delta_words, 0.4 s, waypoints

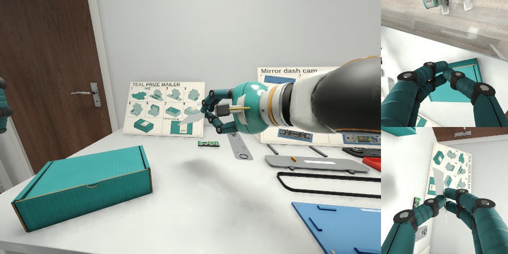R 46 71 331, -51 24 82, -12 -97 20, 0, tips 0 -6 145, 12 7 146, -12 7 146. L -255 50 159, 37 93 1, -93 37 -4, 0, tips 0 6 145, 12 -3 146, -12 -3 146. Base. Head -17 18. Camera 266, 0 31 95, 100 0 0

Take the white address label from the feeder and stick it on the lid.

R away 1 cw 1t500509495i500491495m500491496 L away 1t500499500i500502500m500502500 B511530514 E501500
